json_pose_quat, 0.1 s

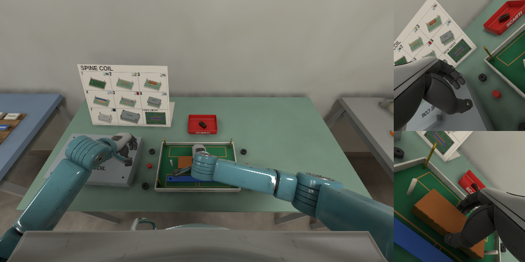R 395 -3 50, 0 0 -100, 100 1 0, 50, tips 15 15 124, 24 80 125, 7 80 125. L 396 253 127, 0 0 -100, -100 1 0, 34, tips 15 -22 124, 24 -71 125, 7 -71 125. Base. Head 0 53. Camera 101 0 667, 60 0 -80, 0 -100 0
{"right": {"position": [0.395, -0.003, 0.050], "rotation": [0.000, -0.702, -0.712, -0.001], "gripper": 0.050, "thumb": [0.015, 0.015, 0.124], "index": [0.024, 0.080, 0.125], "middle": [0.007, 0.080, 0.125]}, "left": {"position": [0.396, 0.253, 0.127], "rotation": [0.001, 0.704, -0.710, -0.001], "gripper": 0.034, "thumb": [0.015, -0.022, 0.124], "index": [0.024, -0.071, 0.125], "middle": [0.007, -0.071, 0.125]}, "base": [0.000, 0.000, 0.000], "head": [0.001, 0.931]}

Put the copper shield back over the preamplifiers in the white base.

{"right": {"position": [0.395, -0.003, 0.044], "rotation": [0.000, -0.703, -0.711, -0.001], "gripper": 0.035, "thumb": [0.016, 0.039, 0.119], "index": [0.023, 0.068, 0.124], "middle": [0.006, 0.067, 0.122]}, "left": {"position": [0.395, 0.253, 0.128]}}
